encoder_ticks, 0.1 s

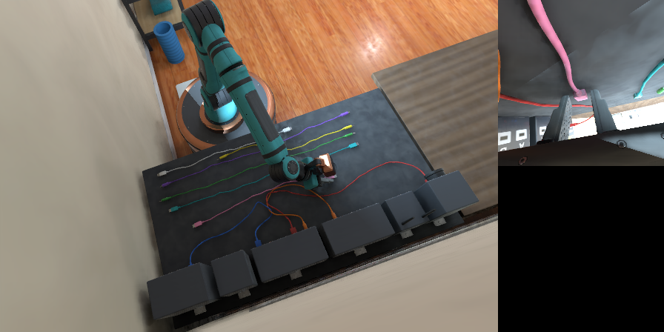R joints -32 11 111 61 54 -104, 587 514 16, -12 75 -64, -99 -16 0, 28. Camera 1003 342 1133, -38 -11 -92, -3 99 -11
1685,2176,3307,2743,2660,867,28

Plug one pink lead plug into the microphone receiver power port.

1685,2176,3307,2742,2661,868,0
